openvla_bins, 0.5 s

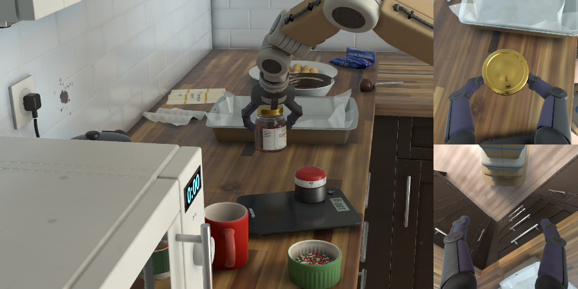R 579 -85 1598, 4 94 35, -85 22 -48, 126, tips 0 -74 146, 0 74 147. L 119 -43 1602, 1 57 82, 100 -4 1, 62, tips 0 40 146, 0 -39 146. Camera 639, -4 -94 -35

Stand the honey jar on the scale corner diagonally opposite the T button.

128 128 128 128 128 128 255 128 128 128 128 128 128 125 130 122 128 128 128 96 128 128 128 128 128 128
